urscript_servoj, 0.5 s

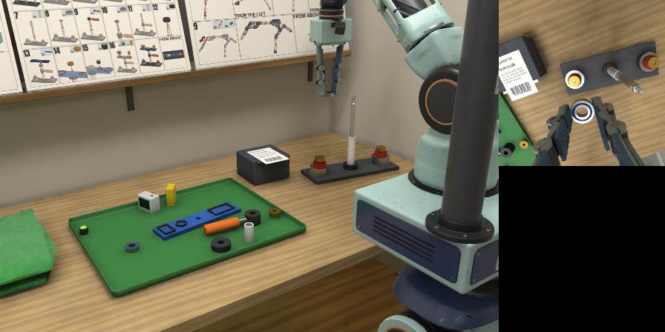R joints -3 42 -38 74 26 73 -26, 581 -192 267, 0 1 -100, -16 -99 -1, 31. Torso joints 437. Base. Camera -451 705 568, 79 -49 -36, -53 -85 -2
servoj([-0.0541, 0.7362, -0.6687, 1.2842, 0.4574, 1.2734, -0.4581])
rq_move(198)
set_torso([0.437])
set_base([0.000, 0.000, 0.0000])

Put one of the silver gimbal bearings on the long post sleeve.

servoj([0.0975, 0.8175, -0.6836, 1.0852, 0.4903, 1.3878, -0.5093])
rq_move(216)
